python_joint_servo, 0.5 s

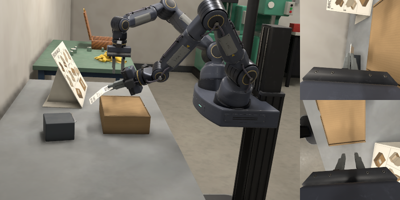R joints 0 50 29 72 -42 76 -55, 561 -92 1002, -1 0 -100, 100 3 -1, 28. L joints 18 38 17 116 -15 -32 -104, 599 154 988, 86 -32 -41, -45 -5 -89, 0. Torso joints 547. Base. Camera 661 1673 1392, -14 -95 -28, -99 13 8
right.servo_j([-0.006, 0.871, 0.507, 1.249, -0.732, 1.329, -0.953])
right.gripper.move(0.028)
left.servo_j([0.317, 0.672, 0.296, 2.019, -0.257, -0.555, -1.816])
left.gripper.move(0.000)
torso.move(0.547)
base.move(0.000, 0.000, 0.000)

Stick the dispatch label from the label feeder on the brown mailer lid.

left.servo_j([0.134, 0.728, 0.258, 2.280, -0.092, -0.895, -1.929])
